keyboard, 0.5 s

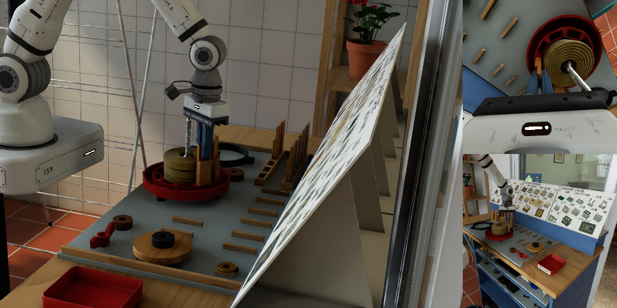R -36 465 1338, 0 100 0, -61 0 80, 7. Base. Camera 604, 2 33 94, 100 -6 0

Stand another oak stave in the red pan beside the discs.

> f1 x7
